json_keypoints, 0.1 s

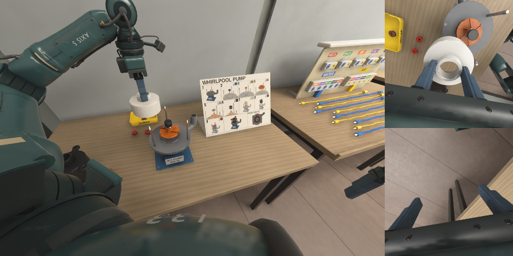R 383 -279 205, 0 0 -100, 0 100 0, 110. L 381 383 305, 0 1 -100, -63 -78 0, 47. Base. Head 29 41. Camera 103 40 506, 66 36 -66, 48 -88 0
{"right": {"points": [382.9, -278.7, 325.5, 382.9, -343.8, 205.5, 382.9, -213.8, 205.4]}, "left": {"points": [381.3, 381.9, 425.4, 359.6, 356.6, 305.3, 402.0, 408.9, 305.5]}, "base": [0.0, 0.0, 0.000], "head": [0.498, 0.720]}

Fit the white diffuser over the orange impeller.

{"right": {"points": [382.7, -278.9, 325.5, 382.7, -343.9, 205.5, 382.7, -213.9, 205.5]}, "left": {"points": [390.7, 330.9, 435.8, 376.4, 304.2, 315.7, 404.0, 358.9, 315.9]}, "base": [-0.1, -0.1, 0.000]}
